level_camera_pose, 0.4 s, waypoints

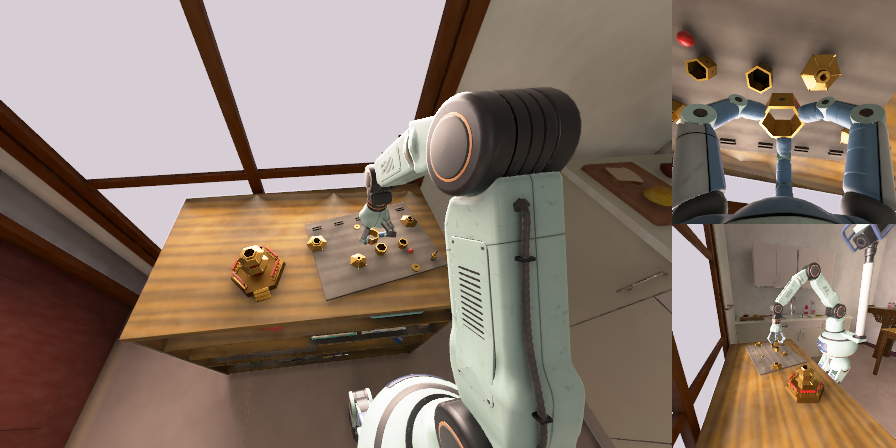R 121 618 466, 1 100 0, -100 1 8, 38, tips 0 -30 133, 22 13 131, -22 13 131. Base. Head -6 50. Camera 715, 0 77 64, 100 0 0
R530655367501600500400501508038t500500500i500500500m500500500 B500500500 E500500

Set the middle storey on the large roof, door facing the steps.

R494648358500600500403500474023t500506498i493495497m508496496
